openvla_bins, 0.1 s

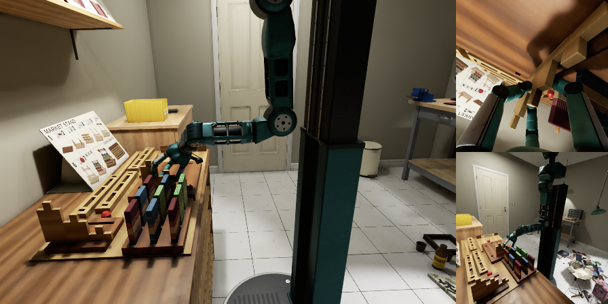R -242 91 925, -62 73 27, 0 35 -94, 22, tips 0 -8 152, 22 13 153, -22 12 153. Base. Camera 472, -3 -95 -32

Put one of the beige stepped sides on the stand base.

128 128 128 128 128 128 45 128 111 133 143 137 131 112 137 132 128 128 128
